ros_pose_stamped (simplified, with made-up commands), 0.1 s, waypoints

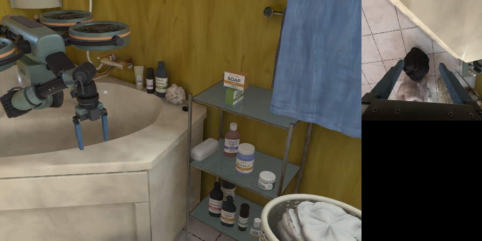R 495 -15 284, 0 0 -100, 0 100 0, 80. Camera 1425 -414 884, -67 57 -47, 64 77 1
pose: {position: {x: 0.4954, y: -0.0152, z: 0.2840}, orientation: {x: 0.000, y: -1.000, z: 0.000, w: 0.000}}
gripper: {position: 0.0800}

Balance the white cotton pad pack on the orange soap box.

pose: {position: {x: 0.4954, y: -0.0153, z: 0.2764}, orientation: {x: 0.000, y: -1.000, z: 0.000, w: 0.000}}
